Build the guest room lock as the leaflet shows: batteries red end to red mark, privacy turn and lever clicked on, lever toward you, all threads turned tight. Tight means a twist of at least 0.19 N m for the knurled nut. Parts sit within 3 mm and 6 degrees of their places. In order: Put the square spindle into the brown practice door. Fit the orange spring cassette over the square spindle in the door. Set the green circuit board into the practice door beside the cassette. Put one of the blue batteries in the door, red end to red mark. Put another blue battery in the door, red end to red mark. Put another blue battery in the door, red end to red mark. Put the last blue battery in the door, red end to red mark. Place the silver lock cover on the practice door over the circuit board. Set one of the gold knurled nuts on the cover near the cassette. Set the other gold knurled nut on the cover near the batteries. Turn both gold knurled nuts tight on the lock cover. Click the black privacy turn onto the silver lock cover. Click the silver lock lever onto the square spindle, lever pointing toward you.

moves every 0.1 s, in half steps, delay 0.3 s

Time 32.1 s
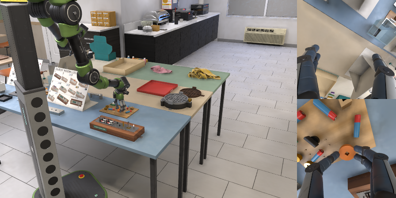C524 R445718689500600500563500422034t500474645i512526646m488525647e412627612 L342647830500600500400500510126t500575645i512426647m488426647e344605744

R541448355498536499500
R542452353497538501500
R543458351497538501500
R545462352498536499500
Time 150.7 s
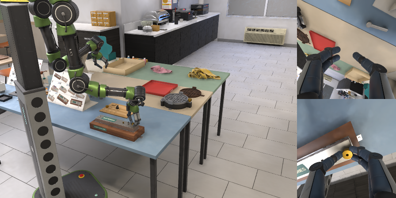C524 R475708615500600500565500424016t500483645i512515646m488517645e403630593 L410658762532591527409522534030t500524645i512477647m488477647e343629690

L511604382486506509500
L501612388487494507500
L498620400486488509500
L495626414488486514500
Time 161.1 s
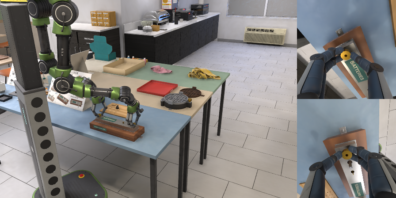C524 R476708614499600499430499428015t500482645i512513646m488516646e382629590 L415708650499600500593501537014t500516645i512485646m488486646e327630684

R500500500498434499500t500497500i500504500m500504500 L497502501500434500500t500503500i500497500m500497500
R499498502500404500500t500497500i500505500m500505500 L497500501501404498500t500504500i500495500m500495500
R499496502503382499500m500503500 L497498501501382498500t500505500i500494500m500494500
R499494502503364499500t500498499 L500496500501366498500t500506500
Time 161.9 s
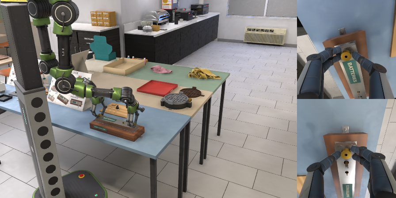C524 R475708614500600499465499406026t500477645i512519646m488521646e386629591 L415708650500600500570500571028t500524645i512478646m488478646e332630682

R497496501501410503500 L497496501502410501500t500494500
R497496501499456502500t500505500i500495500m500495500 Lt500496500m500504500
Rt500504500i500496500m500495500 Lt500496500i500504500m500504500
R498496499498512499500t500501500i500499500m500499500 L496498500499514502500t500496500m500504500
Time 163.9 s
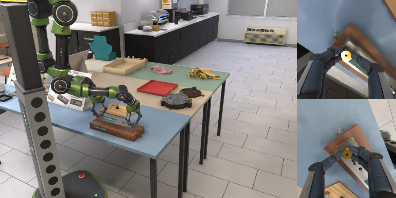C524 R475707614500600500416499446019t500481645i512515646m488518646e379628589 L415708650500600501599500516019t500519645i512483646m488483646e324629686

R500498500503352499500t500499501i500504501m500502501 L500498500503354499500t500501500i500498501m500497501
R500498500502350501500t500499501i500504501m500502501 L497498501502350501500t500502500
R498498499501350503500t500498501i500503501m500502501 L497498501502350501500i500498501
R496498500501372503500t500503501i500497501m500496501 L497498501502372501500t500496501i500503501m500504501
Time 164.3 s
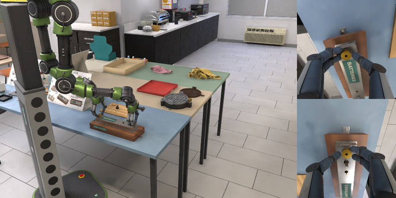C524 R475707614500600498468498405025t500478644i512518645m488521646e386629591 L415708650500600499568500574025t500522645i512480645m488480646e332630681

R496498500501420503500 L497498501501420503500t500496500m500505500
Ri500495500m500495500 Lt500496500i500505500m500505500
Rt500505500i500495500m500495500 Lt500499500i500501500m500502500
R497496501499520502500t500501499i500499499m500498499 L496498500500522500500t500496499i500504499m500504499
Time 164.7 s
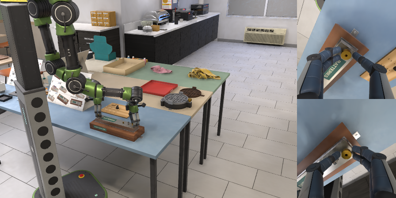C524 R476707614502600500543499410029t500477645i512522646m488522646e400630593 L415708650501600500497500600028t500523645i512478646m488478647e344629674

R497498501499568502500t500505498i500497498m500496498 L498498499500570500500t500492498i500506498m500506498
R500498500500612500500t500509496i500494497m500493497 L498500499500614500500
R498498499500640500500t500510496m500492497 L498500499500638500500
R500496500501648498500i500495499 L498498499500648500500t500492497i500505498m500505498
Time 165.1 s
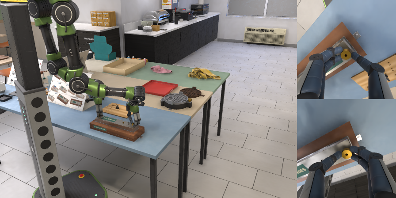C524 R475707615500600500562500421019t500480646i512516647m488517647e402630593 L415708650500600500476500597020t500519645i512482647m488483647e346629673

R500498500501650498500t500510497i500495499m500493498 L498498499501650498500t500491496i500506498m500506498
R500498500501644498500 L498498499501644498500t500489496m500507498
R500496500502628496500t500510497i500494498m500492498 L498498499501630498500t500488495i500507497m500508497
R498498499500614496500i500493498 L498498499499616497500t500489496i500507498
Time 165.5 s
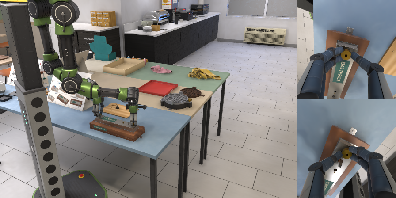C524 R475708615499600499494499400016t500482644i512514645m488515646e391630592 L415708650499600500546501589016t500518645i512484646m488485646e337630679

R498496499500588496500t500505499i500496499m500495499 L498498499499588497500t500494498i500504499m500504499
Rt500500499i500501500m500500499 Lt500501500i500500501m500499500
R500498500501502498500t500498500i500502500m500502500 L497498501499502497500t500502500i500498500m500498500
R500498500500454500500t500497500i500503500m500503500 L497498501499456497500t500503500i500497500m500497500
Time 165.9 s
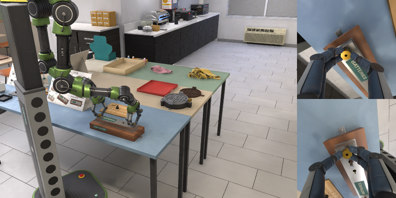C524 R476708614499600500425499434015t500483644i512514645m488515646e381628590 L415708650499600501595501530015t500517644i512485646m488485646e326630685

R499498502500420500500t500496500i500504500m500504500 L497498501498422499500t500503500i500496500m500496500
R499498502500394500500t500497500 L500500500500394500500t500503500i500496500m500496500
R499500502501374498500i500504500m500504500 L500500500500374500500t500503500
R499498502501360498500i500504500 L500498500501360498500
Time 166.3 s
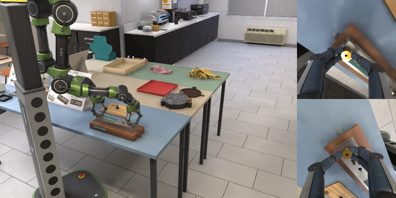C524 R475707614499600500418499443019t500480645i512516646m488517646e380628589 L415708650500600501598500518019t500520645i512483646m488483646e324629686

R499498502503352499500t500499501i500503501 L500498500501352498500t500501500i500498500m500498500
R497498501502350501500i500503501m500502500 L498498499502350501500i500498500m500498500
R497498501501350503500t500499501i500501501m500499500 L497498501502350501500t500501500i500500501m500500501
R496498500500380504500t500504500i500496500m500495500 L497498501501382503500t500497500i500504500m500504500
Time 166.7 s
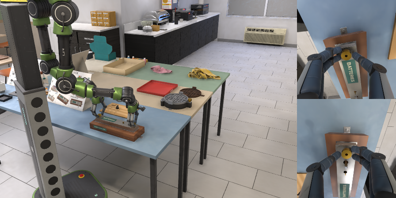C524 R475708614500600499462499407026t500478645i512520646m488521646e387629592 L415708650500600499572501569026t500523645i512480646m488480646e333630681

R496496500500430504500t500505500m500495500 L496498503501430503500
Rt500505500i500495500m500495500 Lt500497501i500505500m500505500
Rt500505500i500495500m500496500 Lt500497501i500504500m500504500
Rt500502499i500499500m500499500 L496498500t500496500i500501500
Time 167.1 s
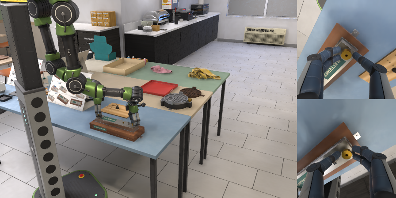C524 R476708615502600500547499412029t500476646i512522647m488522646e401630593 L415708650502600500493500600028t500524645i512478647m488478647e344629674

R498498499t500506497i500497498m500496498 Lt500499500i500501500m500501500
Rt500510495i500494497m500492497 Lt500497499i500504499m500503499
Rt500511495i500493497m500492497 Lt500493497i500507497m500506497
Rt500511496i500493498m500492498 Lt500496498i500505498m500504498
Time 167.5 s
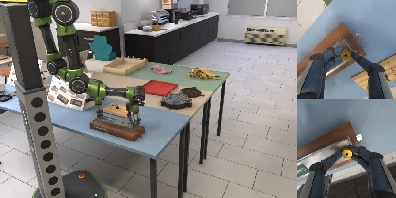C524 R475707615500600500564500423019t500481646i512517647m488517647e403630593 L415708650500600500473500596019t500519646i512482647m488484647e346628673

Lt500495498i500505498m500504498
R500498500501512498500 L498498499500512500500t500494498i500506498m500505498
R500498500501554498500 L498498499500554500500m500506498
R500498500500600500500t500511496m500493497 L498498499500600500500t500493497i500507498
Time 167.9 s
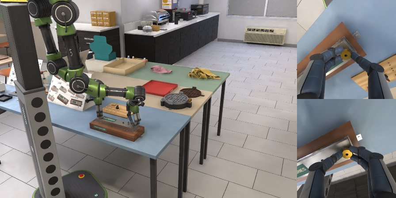C524 R475708615500600500564500423016t500483644i512515645m488515646e403630593 L415708650500600500473500596016t500517645i512484646m488485646e347628673

R500498500500634500500 L498498499500632500500t500492497
R500498500501646498500 L500498500501646498500t500491497m500506498
R501498498501650498500 L500498500501650498500t500490497i500507498m500507498
R501496498501648498500 L498498499501648498500t500489496i500508497m500508498
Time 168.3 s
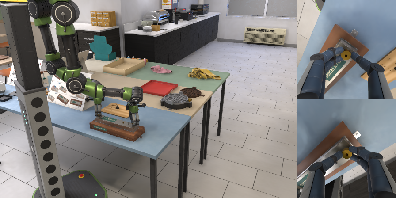C524 R475708615500600499533500406015t500483644i512514645m488515646e399630593 L415708650500600500509500600015t500518645i512485646m488486646e343629675

R501496498501634498500 L498498499501634498500
R499498497500620496500 L499498497499620497500
R499498497500600496500t500507498i500497499m500495499 L499498497499598497500t500493497i500505498m500505498
R500496500500564496500t500502500i500499500m500499500 L498496499499562497500t500498500i500501500m500501500
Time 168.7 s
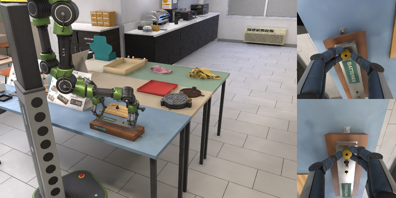C524 R475708615499600499459498409015t500483644i512514645m488515646e386629591 L415708650499600500575501566015t500517644i512485646m488486646e332630682

R498496499502520496500t500499500i500501500m500501500 L500498500499518497500t500501500i500499500m500499500
R498498499501468498500t500497500i500502500m500502500 L498498499499468497500t500502500i500497500m500497500
R498500499500430500500t500496500i500503500m500503500 L498498499499430497500t500503500i500496500m500496500
R500500500500400500500i500504500m500503500 L497498501500402500500t500505500i500494500m500494500
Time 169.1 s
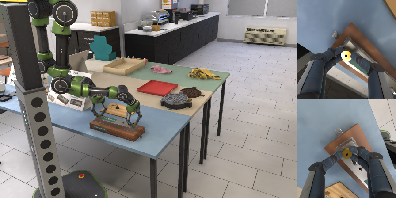C524 R476708614499600500414499449016t500482645i512515646m488516646e379628589 L415708650499600501599501511015t500517644i512485646m488485646e324629686

R499498502501378498500i500503500 L499500502500378500500t500506500i500495500m500494500
R499498502501362498500 L499500502500362500500t500506500
R499496502503354499500i500502500m500502500 L500498500501354498500t500502500
R499498502502350501500t500499500i500502500m500503500 L500498500503352499500t500499500
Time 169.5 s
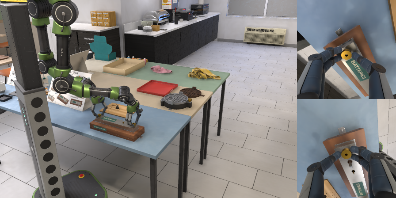C524 R475708614499600499433499426023t500478645i512518646m488518646e382628590 L415708649500600500591500540023t500521645i512481646m488481646e327630685

R498498499501350503500i500503500 L497498501502350501500
R497498501501368503500t500504501i500497501m500496501 L497498501501368503500t500495500i500504500m500505500
R497496501501414503500t500504501i500497501m500496501 L496498503501414503500
Rm500496500 Li500504500
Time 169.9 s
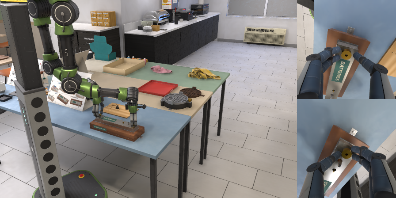C524 R475708614501600499521499402026t500478645i512521646m488521646e393630592 L415708650501600499521500598031t500525645i512477646m488477646e338630678

Rt500501500i500496500m500496500 Lt500496500i500504500m500505500
R496498498497518501500t500504498i500498499m500497499 L496498500501518503500i500504500
R496500498497564501500t500507497i500496498m500495498 L496498498500564500500t500496500
R498500499500610500500t500510496i500495498m500493497 L498500499500610500500t500499500i500501500m500501500
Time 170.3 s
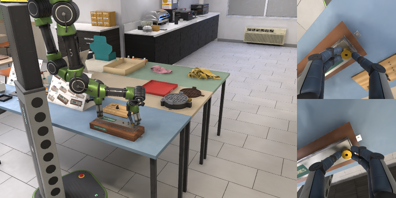C524 R475707615501600501564500423021t500480646i512518647m488518647e403630593 L415708650501600500473500596022t500521645i512481646m488482646e346629673

R500498500500638500500 L498500499500638500500t500495498i500504498m500504498
R500496500501648498500t500510497i500495499m500494498 L498498499500646500500t500490496i500507497m500507497
R500496500501650498500t500511496i500495498m500493498 L498498499501650498500t500488495i500508497m500508497
R501498498502644496500 L498498499501644498500m500508497
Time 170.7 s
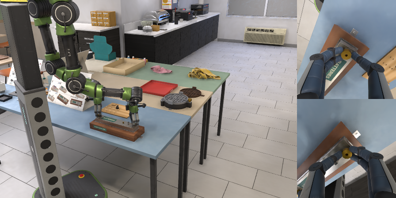C524 R475708615500600499539499408017t500482645i512515645m488516646e398630593 L415708650500600500503500600018t500519645i512483647m488484647e343629675

R499498497502630496500t500512496i500493498m500492498 L498498499501630498500i500507498
R499498497500618496500 L498498499499616497500
R499496497500592496500t500506498i500496499m500496499 L500496500499592497500t500494498i500504499m500505499
R500496500500556496500t500501500i500500499m500500499 L500496500499556497500t500499500i500501500m500501500
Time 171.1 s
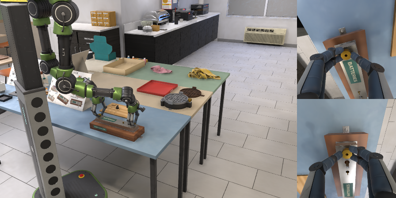C524 R475708615499600499446499416015t500483645i512515645m488515646e385629591 L415708650499600500584501555015t500517644i512485646m488485646e331630682

R498498499499508497500t500499500i500502500m500502500 L500496500499508497500t500501500i500499500m500499500
R498498499500460500500t500498500i500503500m500503500 L498498499499460497500t500503500i500497500m500498500
R498498499500424500500t500496500i500504500m500504500 L497498501499424497500t500504500i500496500m500496500
R500498500500396500500i500504500m500504500 L499500502498396499500
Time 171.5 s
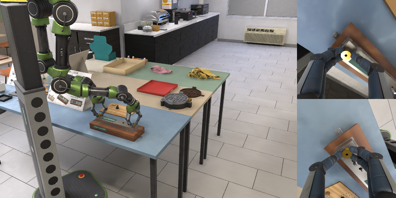C524 R475708614500600500413500451017t500482645i512515645m488516646e379628589 L415708649499600501600501509017t500518645i512484646m488485646e324629686

R499498502501374498500t500498499 L499500502500374500500i500497500m500496500
R499498502503360499500t500499499 L500500500500360500500i500497500m500496500
R499498502503352499500i500501500m500502500 L498498499503354499500t500501500i500497500
R500498500502350501500t500499500i500502500m500502500 L498498499502352501500t500502500
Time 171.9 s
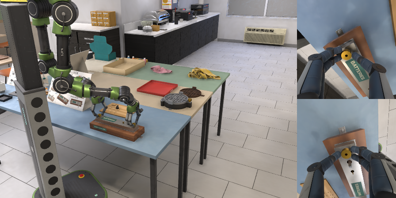C524 R475708614499600499435499424024t500478645i512519645m488519646e382629590 L415708650500600500590500544023t500522645i512481646m488482646e327630684

R498498499501350503500t500499501i500502501m500502500 L497498501502350501500m500498500
R497498501501378503500t500503501i500497501m500496500 L497498501501376503500t500497500i500504500m500505500
R497496501501424503500i500497501 L496498503501424503500m500505500
R497496501499468502500t500504500i500496500
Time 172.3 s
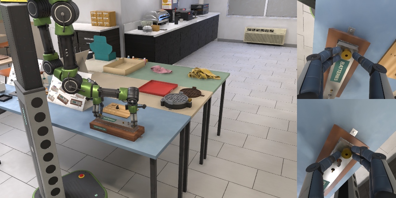C524 R475708614501600499525499403027t500477644i512521646m488522646e394630592 L415708650501600499517500599029t500523645i512478646m488478646e339630677

Rt500505500i500495500m500496500 Lt500497501i500504500m500505500
R496498500497526501500t500502500i500499500m500499500 L496498498502526501500t500497500i500504500
R498500499500574500500t500505498i500497499m500497499 L498498499500574500500t500496500
R498500499500618500500t500509496i500494498m500494498 L498500499500618500500t500498499i500501499
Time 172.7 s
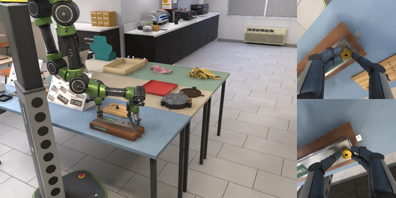C524 R475708615500600500564500423021t500480645i512518646m488518646e403630593 L415708650501600500473500596022t500520645i512481646m488482646e346628673

R498498499500640500500t500512495i500492497m500492497 L498500499500640500500t500493497i500504498m500504498
R500496500501648498500t500511496 L498498499502648501500t500489495i500507497m500508496
R500496500501650498500t500512496i500493498m500493498 L498498499501650498500
R500496500502642496500 L498498499501642498500t500489496i500508498m500508497
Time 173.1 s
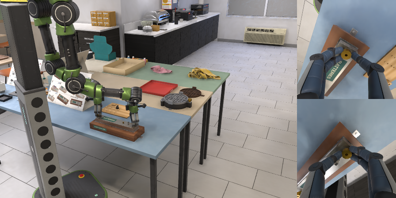C524 R475708614500600499535499406017t500482645i512515646m488516646e398630592 L415708650500600500507500600018t500519645i512483646m488485647e342629675

R499496497502628496500 L498496499499628497500
R499498497500614496500t500510496 L498496499499614497500i500507498
R500496500500584496500t500505498i500497499m500497499 L498496499499584497500t500495499i500503499m500504499
R500496500500548496500t500500499i500501500m500501500 L500496500499548497500t500500499i500499500m500499500
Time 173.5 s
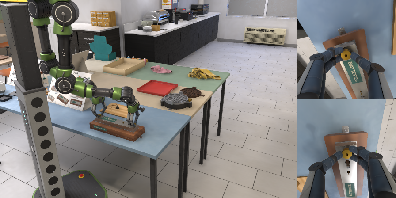C524 R475708615498600499443499418015t500483644i512515646m488515646e385629591 L415708650499600500586501552015t500517644i512485646m488486646e330630683

R498496499499498497500t500498500i500502500m500502500 L500498500499498497500t500502500i500498500m500498500
R498498499500450500500t500497500i500503500m500503500 L499498502499452497500t500503500i500497500m500497500
R498498499500418500500t500497500i500504500m500504500 L497498501499418497500t500503500i500497500m500497500
R499500502500392500500t500497500i500504500 L497498501500392500500t500503500
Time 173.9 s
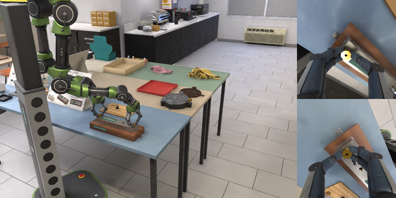C524 R476708614500600500413500451017t500482644i512515646m488516646e379628589 L415708649499600501600500509017t500518644i512483646m488484646e324629686

R499498502501372498500 L498500499500372500500i500497500m500496500
R499498502503358499500 L500500500500358500500i500497500
R500498500503350499500i500502500m500502500 L500498500501352498500t500501501m500497500
R500498500502350501500i500503500m500502500 L499498502502350501500t500502501i500498500m500498500
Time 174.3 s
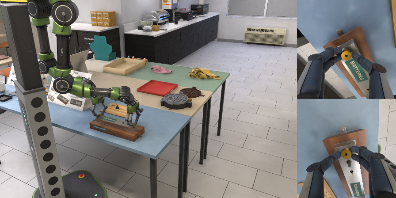C524 R475708614499600499445499416025t500478645i512519646m488520646e382629590 L415708650500600500584500554024t500522644i512481646m488481646e328630684

R497498501501350503500t500500501i500499501m500500501 L497498501502350501500t500501501i500501500m500501500
R497496501501386503500t500503501i500496501m500496501 L497498501501384503500t500496500i500504500m500504500
R497496501501434503500i500496500 L496498500501434503500
Rt500505500i500495500m500495500 Lt500495500i500504500m500504500
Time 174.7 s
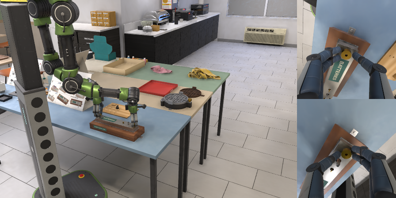C524 R475708614501600500529499404027t500477645i512522646m488521646e394630592 L415708650501600499513500599028t500523645i512478646m488478646e339630677

R496498500t500503500i500499500m500499500 Lt500496500i500504500m500504500
R496498500497500501500t500504499i500496499m500496499 L496498500t500499500i500501500m500501500
Rt500508497i500493498m500493498 Lt500495498i500503499m500503499
Rt500508496m500492497 Lt500490496i500506498m500506498
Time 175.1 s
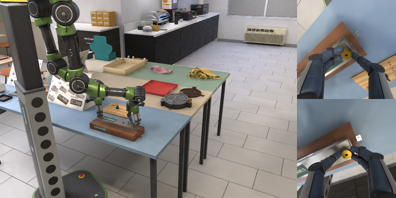C524 R475708615500600501564500423020t500480646i512517647m488517647e403630593 L415708650501600500473500596020t500519645i512482646m488482646e346628673

Rt500509497i500493498m500492498 Lt500489495i500508497m500508497
Rt500509497m500493498 Lt500489496i500508497m500509497
hold
R498498499500514500500t500510497i500493498 L498498499500516500500
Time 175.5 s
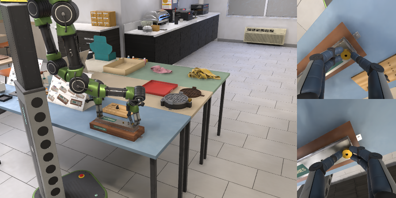C524 R475708615500600500564500423016t500482645i512515646m488515646e403630593 L415708650500600500473500596016t500517645i512484646m488484646e347628673

R500498500500558500500 L499498497500560500500
R500498500501604498500m500493497 L501498498500604500500
R500498500501636498500t500511496i500493497m500492497 L500498500500634500500
R500498500501646498500t500512495i500492497m500491496 L500498500501646498500
R501498498501650498500 L498498499501652498500
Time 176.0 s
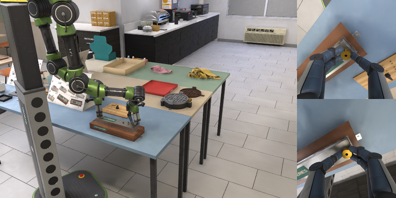C524 R475708615500600499555500417015t500482645i512514646m488515647e402630593 L415708650500600500484500599015t500517644i512485645m488485646e345629674

R501498498501644498500m500492497 L498498499501648498500
R501498498502632496500 L498498499501634498500
R499498497502616496500 L499498497502618496500
R499496497500594496500t500507497i500495498m500495498 L499498497500596496500t500493498i500504499m500504499
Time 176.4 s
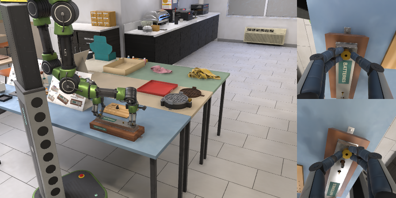C524 R475708615499600499476499403015t500483645i512514646m488514646e389629592 L415708650499600500560501580015t500517644i512485645m488486645e334630680

R501496498500558496500t500501500i500499500m500499500 L498498499499560497500t500499500i500501500m500501500
R500498500499514497500t500499500i500501500m500501500 L498498499499514497500t500501500i500499500m500499500
R498498499500464500500t500497500i500502500m500502500 L498498499498464499500t500503500i500497500m500498500
R498500499500426500500t500496500i500503500m500503500 L498498499500426500500t500504500i500496500m500496500
